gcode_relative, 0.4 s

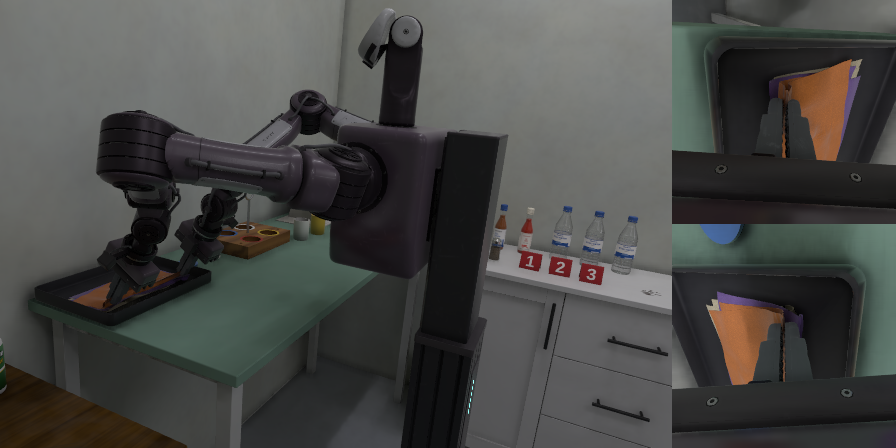R 557 35 39, 50 0 -87, -87 0 -50, 2. L 556 247 39, 50 1 -86, 86 1 50, 3. Base. Camera -256 950 489, 39 -88 -25, -90 -43 8

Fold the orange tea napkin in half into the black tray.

T1 G91 G1 X-4.7 Y-0.4 Z7.4 A0.0 B0.1 C-0.1 S29.1
T2 G91 G1 X-5.5 Y0.4 Z7.7 A-0.1 B0.1 C0.0 S28.7
